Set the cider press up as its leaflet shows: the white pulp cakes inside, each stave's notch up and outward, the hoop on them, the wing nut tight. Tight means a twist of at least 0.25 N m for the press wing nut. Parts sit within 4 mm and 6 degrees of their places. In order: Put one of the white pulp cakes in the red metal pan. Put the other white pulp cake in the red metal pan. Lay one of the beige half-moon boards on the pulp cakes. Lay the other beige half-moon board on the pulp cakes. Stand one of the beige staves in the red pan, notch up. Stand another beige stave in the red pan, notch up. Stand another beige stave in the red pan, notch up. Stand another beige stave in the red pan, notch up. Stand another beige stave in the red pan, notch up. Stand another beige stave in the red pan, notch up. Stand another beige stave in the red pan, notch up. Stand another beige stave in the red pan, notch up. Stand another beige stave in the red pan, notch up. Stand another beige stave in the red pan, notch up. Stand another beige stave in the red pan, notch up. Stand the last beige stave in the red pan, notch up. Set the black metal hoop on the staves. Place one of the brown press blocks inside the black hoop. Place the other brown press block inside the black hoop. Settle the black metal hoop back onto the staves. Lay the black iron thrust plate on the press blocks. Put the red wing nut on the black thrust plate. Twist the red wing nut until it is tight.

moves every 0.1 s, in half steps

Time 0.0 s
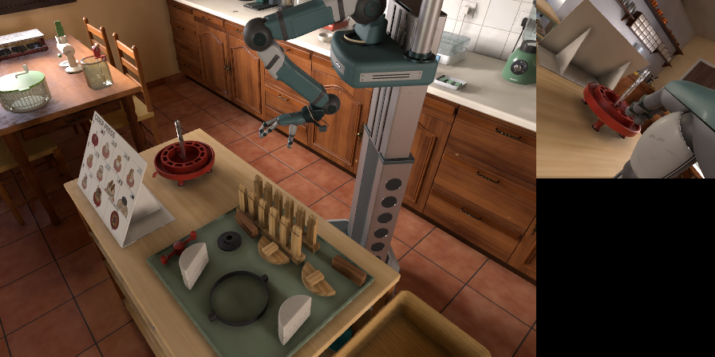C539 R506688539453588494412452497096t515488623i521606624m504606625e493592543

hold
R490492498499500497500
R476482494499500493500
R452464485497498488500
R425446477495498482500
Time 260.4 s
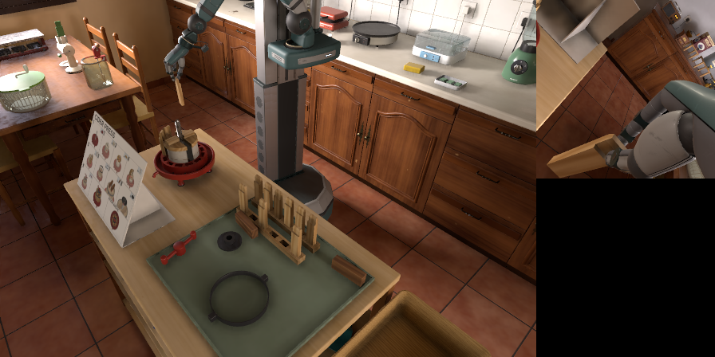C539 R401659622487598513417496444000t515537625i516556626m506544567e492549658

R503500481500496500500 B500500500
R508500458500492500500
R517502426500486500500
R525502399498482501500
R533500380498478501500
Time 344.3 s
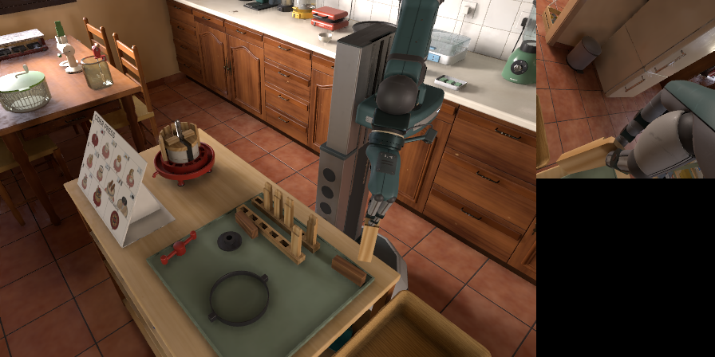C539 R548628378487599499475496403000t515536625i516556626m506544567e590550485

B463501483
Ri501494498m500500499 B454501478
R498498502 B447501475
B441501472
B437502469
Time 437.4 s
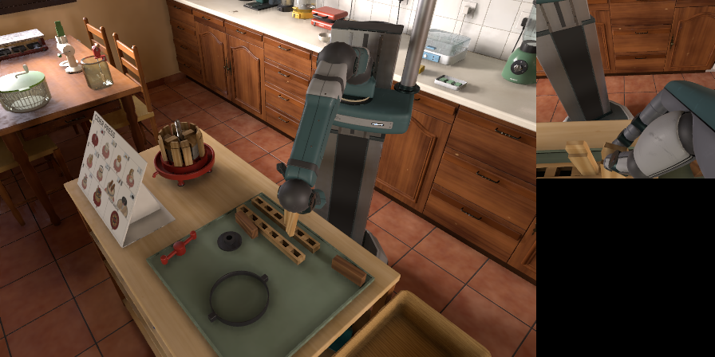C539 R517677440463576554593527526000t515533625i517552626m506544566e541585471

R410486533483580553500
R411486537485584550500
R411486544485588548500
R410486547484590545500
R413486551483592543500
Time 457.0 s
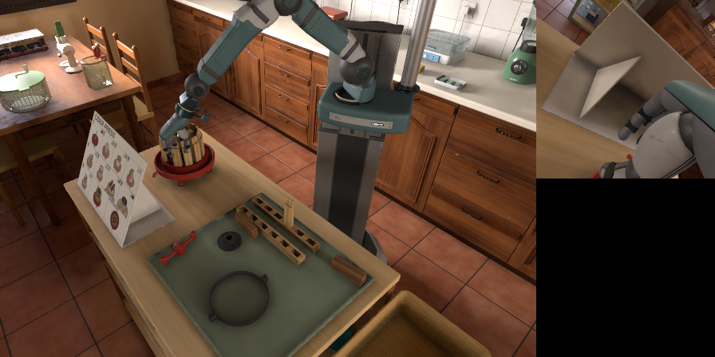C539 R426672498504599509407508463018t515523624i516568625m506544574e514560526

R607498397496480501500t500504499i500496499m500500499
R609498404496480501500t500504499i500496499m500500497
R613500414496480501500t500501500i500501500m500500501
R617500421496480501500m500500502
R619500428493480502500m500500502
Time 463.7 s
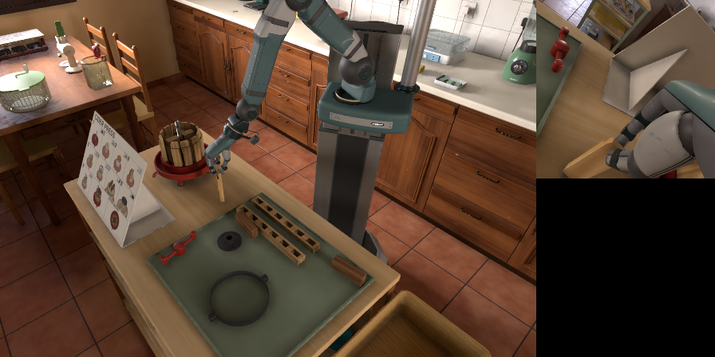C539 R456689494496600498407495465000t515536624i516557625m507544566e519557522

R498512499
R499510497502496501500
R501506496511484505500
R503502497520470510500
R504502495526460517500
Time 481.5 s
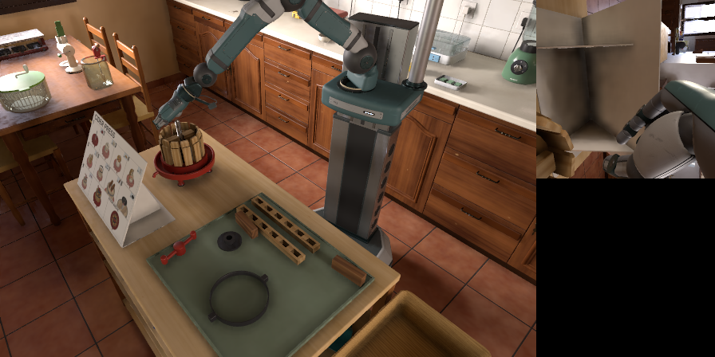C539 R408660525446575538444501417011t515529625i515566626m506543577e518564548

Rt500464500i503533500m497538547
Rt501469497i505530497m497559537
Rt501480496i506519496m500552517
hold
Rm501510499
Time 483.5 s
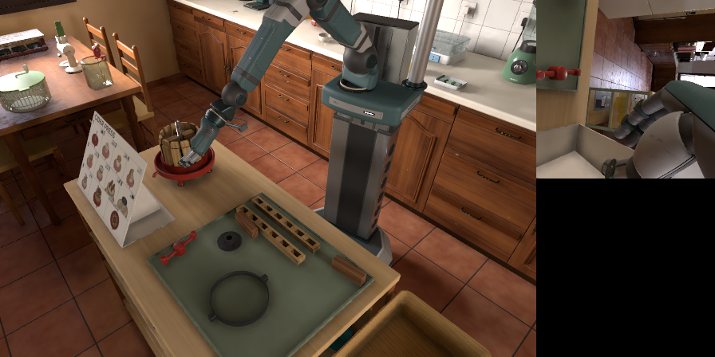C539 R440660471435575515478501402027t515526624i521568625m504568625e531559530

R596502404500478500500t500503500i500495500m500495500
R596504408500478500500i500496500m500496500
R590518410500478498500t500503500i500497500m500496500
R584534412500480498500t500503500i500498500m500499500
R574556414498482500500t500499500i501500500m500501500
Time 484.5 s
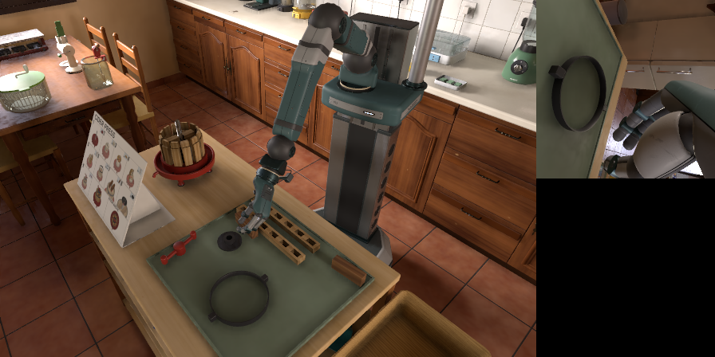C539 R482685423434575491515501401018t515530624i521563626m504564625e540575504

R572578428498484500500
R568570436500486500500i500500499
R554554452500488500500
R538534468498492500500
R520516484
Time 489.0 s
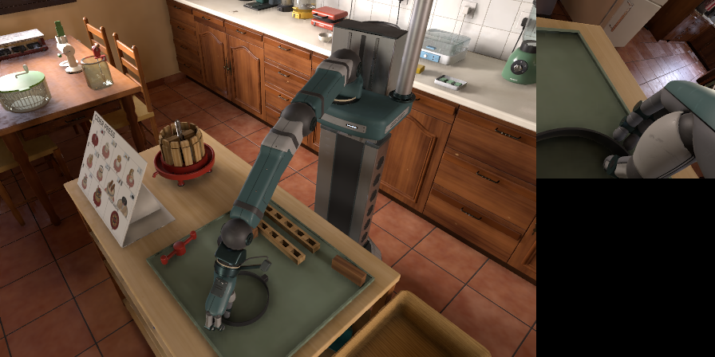C539 R467716375498600502452500412018t515530624i521563625m504563625e520627471

hold
Rt500503500i500496500m500496500
hold
Rt500503500m500496500
Rt500503500i500496500m500496500
Ri500496500m500496500
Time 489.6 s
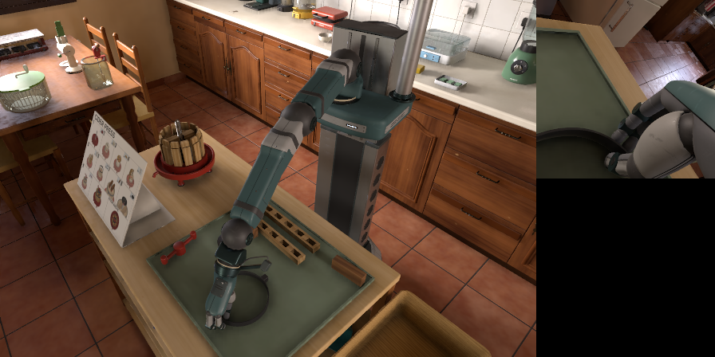C539 R467716375498600501452500412010t515534624i521559625m504559625e520627470

Rt500503500i500496500m500495500
Rt500503500i500496500m500495500
Rt500503500i500496500m500495500
Rt500503500i500495500m499500500
Rt500501499i500499499m500499499
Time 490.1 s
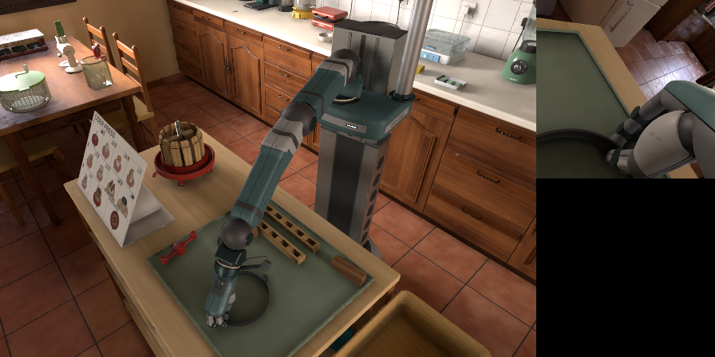C539 R467716375498600501452500412001t515537624i521553626m504553626e520627470

Rt501512495i499493496m500496497
Rt502522491i498486493m501492496
Rt503525488i498483491m501491495
Rt503524489i499483492
Rm500491496
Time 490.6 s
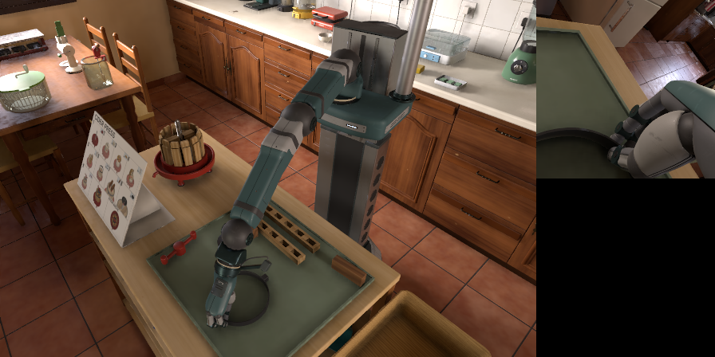C539 R467716375498600501452500412000t516540623i523552624m505552624e520627470

Rt502524489
hold
hold
hold
R500486500
R500472500
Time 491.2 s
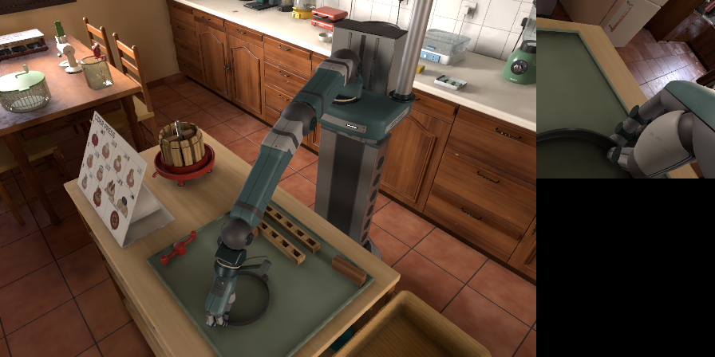C539 R467715375498600501452500412000t516540623i522552624m504552625e519626470

R500460500
R500454502
R500450500
R500450502
R504454506504500498500
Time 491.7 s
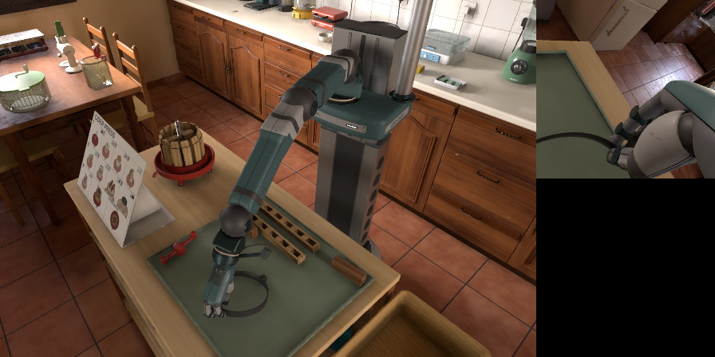C539 R467703375498600501452500412000t516539624i522551624m504552625e520614470

R506458512508500496500t503526488i497485493
R513466524516498492500
R519474535524496489500
R523478539528496487500t502528487i495488494
R523480541528496485500
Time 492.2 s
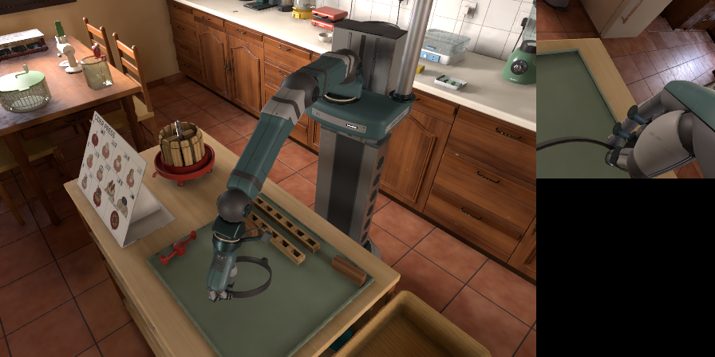C539 R472695382505599516455517412000t516537624i523550624m504552625e520605471

R523480541528496485500
R523480541528494485500
R521484537526494487500
R517488529520496489500
R510492516512498494500
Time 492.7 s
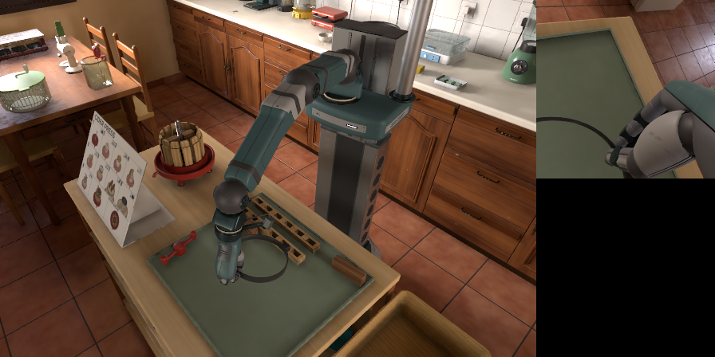C539 R478691393514592537462540417000t517537624i517551624m504550624e520603472

Rt501529486i503485493m501494496
hold
R500500502
R498498504502502498500
R488488514502504498500
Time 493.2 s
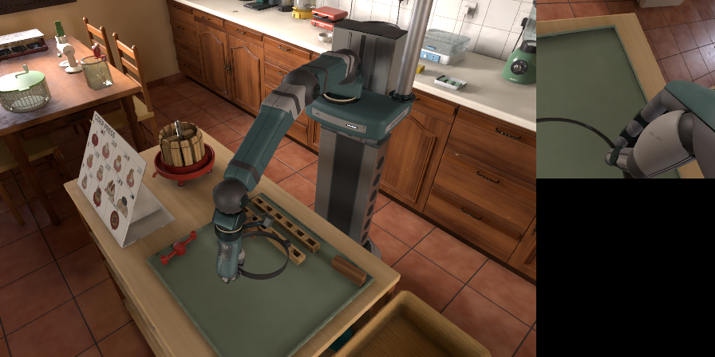C539 R478691394515591539462542418000t517537624i517551624m504551624e520604472

R475474527502506498500t500528486m500494497
R453454547502510498500
R436438566502514498500
R428428580502516498500
R427424586504516498500t499529486m501495498
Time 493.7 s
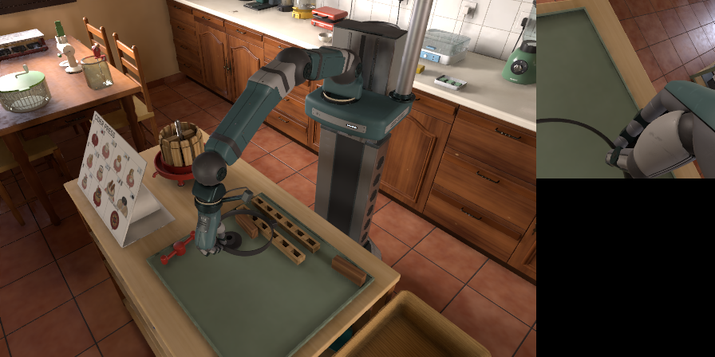C539 R464678408520590538453543422000t516537624i517551624m504550624e515590480

R429422590504516498500
R433422590504518498500
R437422592502518498500
R439424596504516498500
R439432598504518498500
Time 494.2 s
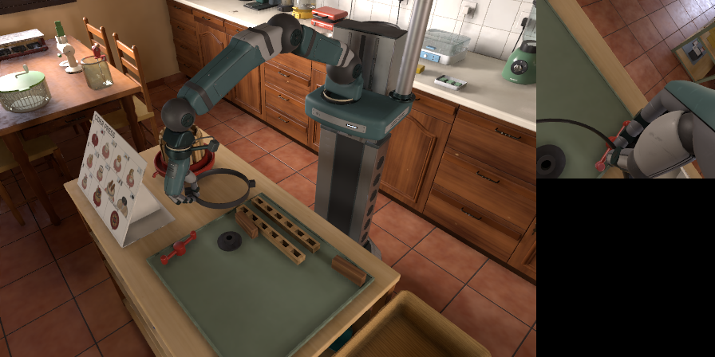C539 R447657432526590535442544432000t516537624i517551624m504551624e510574495

R437444602504520498500
R433464606504520498500
R431482610504520498500t499528486
R432492616504522498500
R434496620502524496500
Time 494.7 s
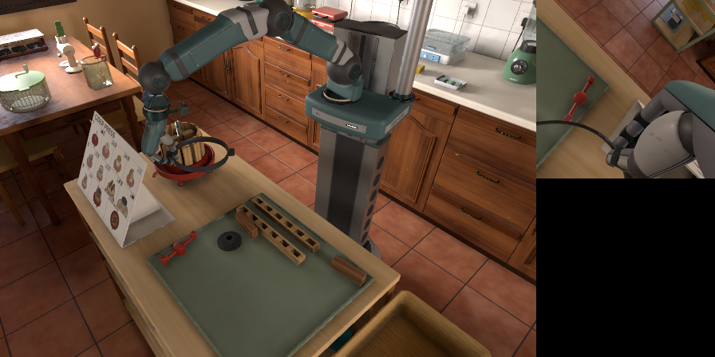C539 R429649462534589531430546445000t515537624i517551624m504551624e503569509

R438498624502524496500
R444500626502522498500
R450500628502522498500
R456498629502522498500t498529486i503484492
R462500629502522496500
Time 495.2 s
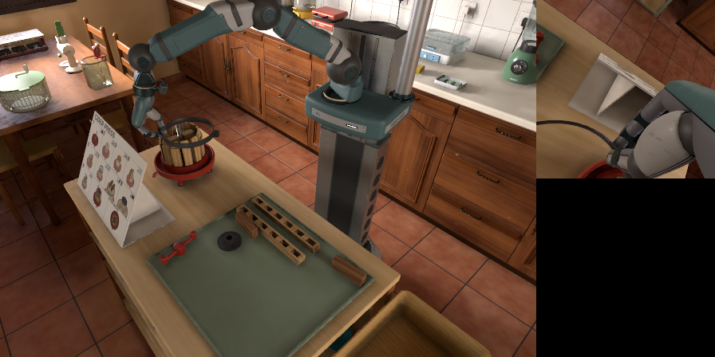C539 R414649496542588523420547462000t515537624i517551624m504551624e497569523

R466504629502522496500
R462516625502520498500t498529486i502485493
R456530621502520498500
R450546616502520498500i501487494
R445558606502518498500i499491496
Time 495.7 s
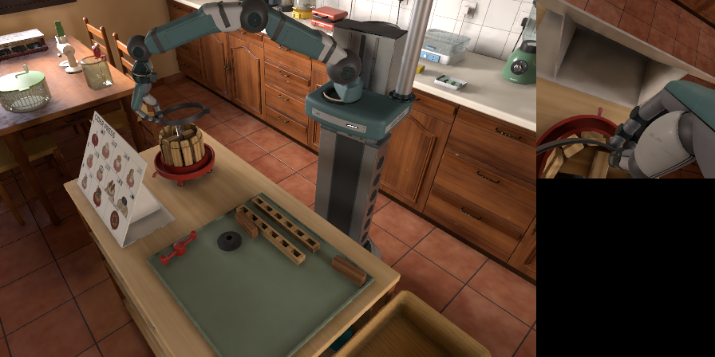C539 R403655529547587514415549479000t511538624i522549623m504554625e489578538

R455560585502514498500t502529486i499494497m500490495
R470556563502510498500t505527487i499493497m500488494
R485540534t508526488m501485493
R494524512
R498510502t508527488i499490496m502487494
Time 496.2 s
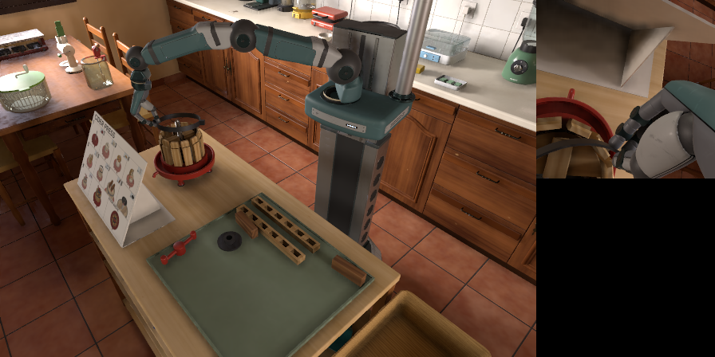C539 R396668543549586511415550486000t509539623i521551624m503556627e482593544

hold
Rt508527487i499491496m501486492
R502498500
hold
R502502500t508527487m503489495
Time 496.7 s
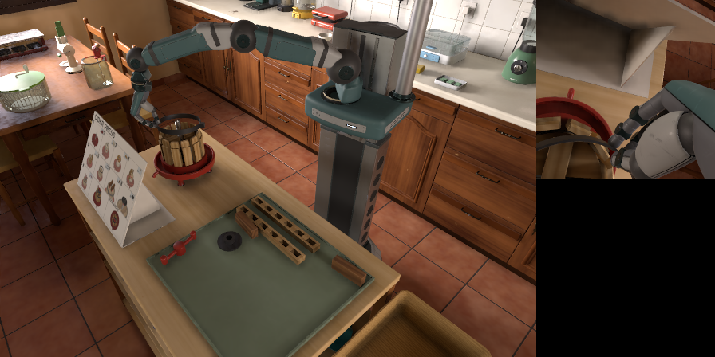C539 R396669543549587511415550486000t510539623i522552625m501554625e482593545

R502506500
R502512500500500500500t505517492i497485493m502492497
R500514500m501491496
R500510500
Rt505518491i497486493m501491495
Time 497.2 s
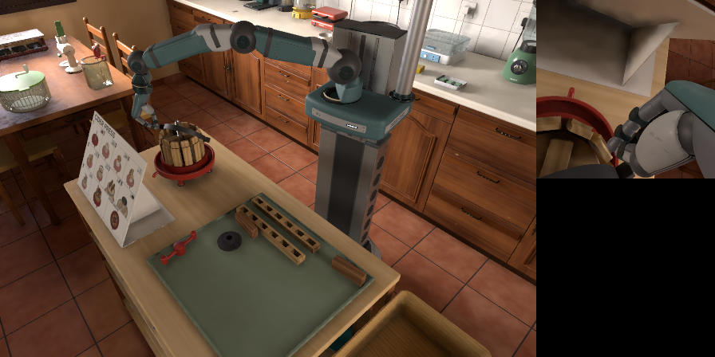C539 R396671543549587511415550486000t513548620i522547623m503550625e481594545

Rm502491495
hold
R500494500t505514493i498489494m501492496
R500486500t503507497i499494498m499495498
R500474500t502499500i500499500m499497499
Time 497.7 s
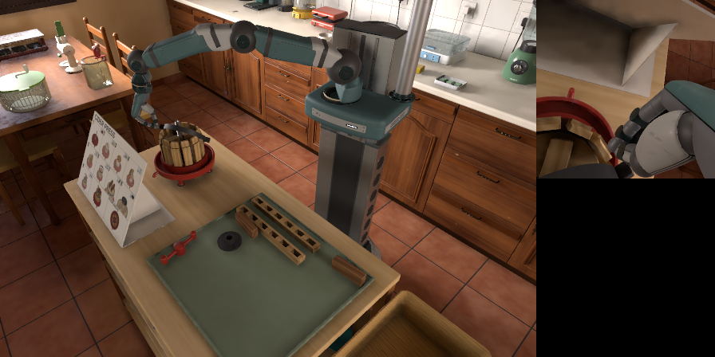C539 R396670543549587511415550486000t513547621i521548624m504551625e481594545

R500464500t501493502i501503502m499500501
R500454500t501491502i501505502m499503501
R500450500t501485502i501512502m499510501
R504452488500498500500t500481501i501517501m499519502
R509456472500496500500t500485501i500517501m501513500
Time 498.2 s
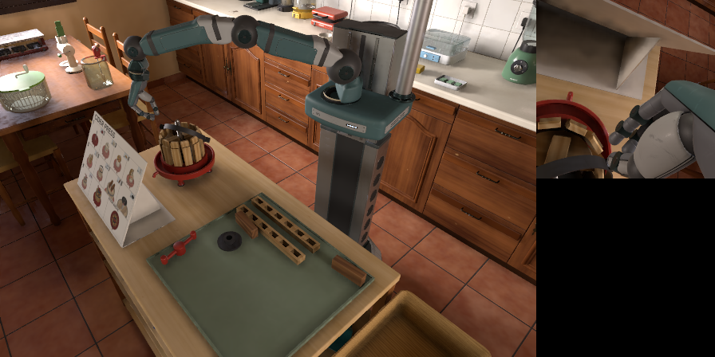C539 R396658542549587511414550485013t514532623i523560627m502561627e483589544

R518460443500494502500i499511499m501510499
R529468415500490506500t501497501i499504499m501504499
R541474393498486506500
R548478380498484506500
R554480378498482508500m500500499
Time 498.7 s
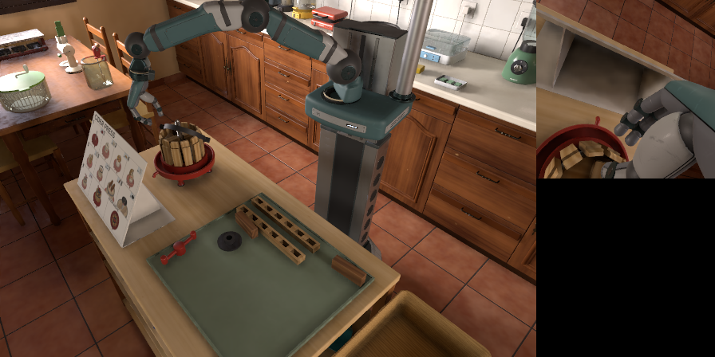C539 R404650518543589515414546476032t514524624i522570626m504570626e492573534

R560478382498482508500t501501500i499499499m501499499
R566478386496484506500
R569482390496484506500
R575490392496484506500
R583498391496482506500
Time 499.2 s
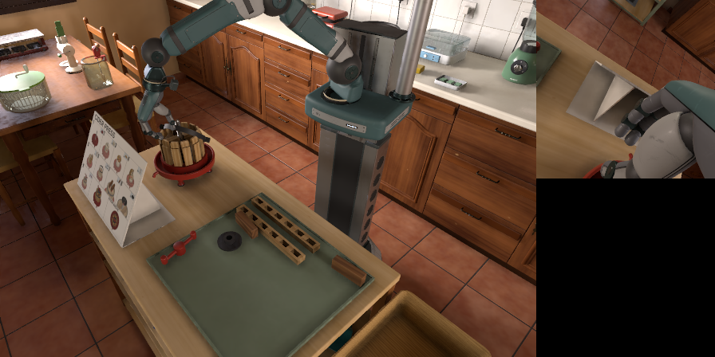C539 R422646488534592519417539460030t515524624i521569625m505570625e506559523

R591508395494482506500
R595518399494482506500
R599522405494482506500
R603522409492482506500
R603522419492482506500
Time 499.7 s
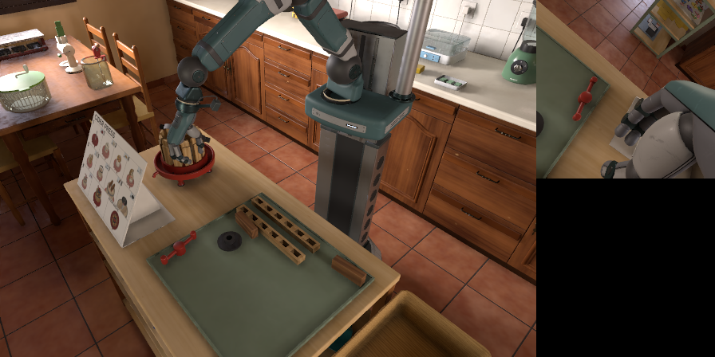C539 R448650462524595519423531444030t515525624i521569625m505569625e521551515

R600520429494482504500
R582516445494486502500
R557512462496490502500
R531506479
R512500490
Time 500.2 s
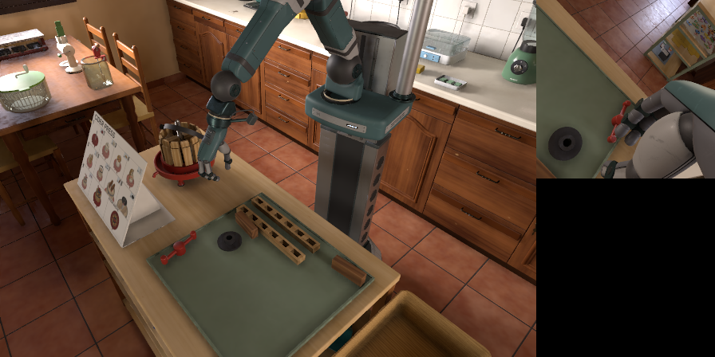C539 R466654450519597518429526434030t515525624i521569625m505569625e528548512

R504500496
hold
hold
Rt500498501i499503501m500498499
Rt500489502i498513502m500488492
Rt500476502i497522502m501476473
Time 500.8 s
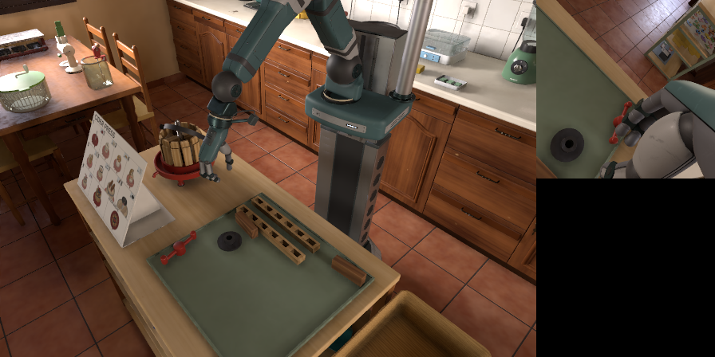C539 R466654449519597518429526434033t515521625i520574626m505565623e529548512

Rt501473500i496530498m501478460
Rt501475497i496522497m502489465
Ri497513497m501497479
Rt500492498m500498492
Ri500502499m500500494
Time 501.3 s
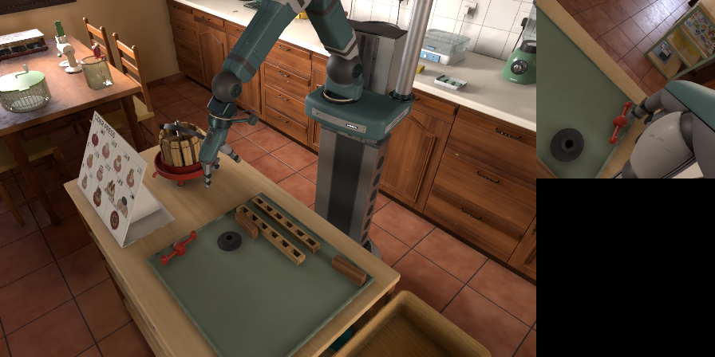C539 R466654449519597518429526434070t516489624i515604624m506543578e529548512

Rt500502501i500498501
R496500508498506498500t500512501i500487501
R491500520496516496500i500487501
R480500549492540492500t500512501i500489500
R469500583488566486500t500506499i500490500
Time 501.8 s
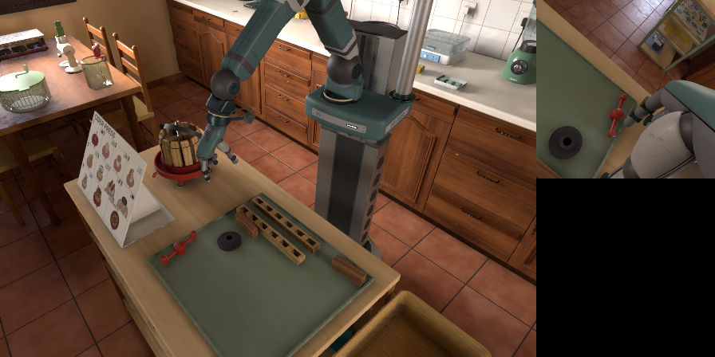C539 R464654454524596511421527445051t516501626i515590626m506544574e528547515

R465500609482584487500t500505499i500489500
R466500623478594487500t500508499i500489500
R472500629476596489500t500510500i500489500
R480502631474594493500t500510500i500490500
R488502632474588499500t500510500i500494500
